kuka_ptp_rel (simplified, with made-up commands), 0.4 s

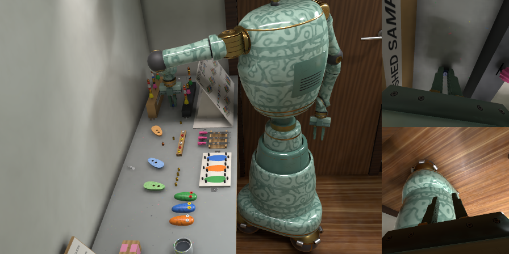R joints 6 36 -79 45 -81 27 -156, 52 -325 470, -23 30 -93, -80 -60 1, 30. L joints 86 61 -113 97 98 -69 21, 433 369 813, 0 1 -100, -61 -79 0, 11. Torso joints 341. Base. Camera -1175 1123 1866, 73 -38 -56, -53 -84 -11

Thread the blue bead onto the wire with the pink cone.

R: PTP_REL {A1 -0.07, A2 -0.41, A3 0.32, A4 -0.76, A5 0.35, A6 0.30, A7 -0.86}
L: PTP_REL {A1 8.00, A2 3.06, A3 -0.37, A4 6.11, A5 5.67, A6 -8.01, A7 3.62}
L: GRIP(0.0)
SET_torso({t1 1.1})
